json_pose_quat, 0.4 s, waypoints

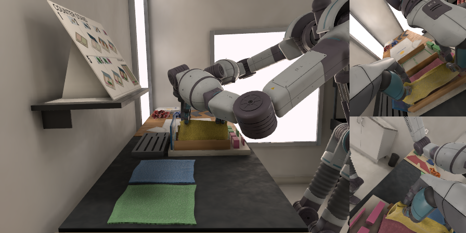R 473 -106 168, 0 1 -100, 0 100 1, 2, tips 22 41 152, 30 65 153, 6 60 154. L 639 -111 169, 1 -1 -100, 0 100 -1, 0, tips 23 -54 151, 30 -78 153, 5 -71 155. Base. Camera 597 1208 434, 7 -98 -18, -100 -7 -4
{"right": {"position": [0.473, -0.106, 0.168], "rotation": [0.001, 0.002, 1.000, 0.006], "gripper": 0.002, "thumb": [0.022, 0.041, 0.152], "index": [0.030, 0.065, 0.153], "middle": [0.006, 0.060, 0.154]}, "left": {"position": [0.639, -0.111, 0.169], "rotation": [0.007, 0.002, 1.000, -0.003], "gripper": 0.000, "thumb": [0.023, -0.054, 0.151], "index": [0.030, -0.078, 0.153], "middle": [0.005, -0.071, 0.155]}, "base": [0.000, 0.000, 0.000]}

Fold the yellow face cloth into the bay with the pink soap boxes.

{"right": {"position": [0.472, -0.102, 0.165], "gripper": 0.000, "thumb": [0.023, 0.053, 0.149], "index": [0.029, 0.059, 0.151], "middle": [0.006, 0.055, 0.151]}, "left": {"position": [0.640, -0.107, 0.165], "rotation": [0.007, 0.001, 1.000, -0.002], "thumb": [0.023, -0.064, 0.147], "index": [0.030, -0.074, 0.152], "middle": [0.006, -0.064, 0.152]}}
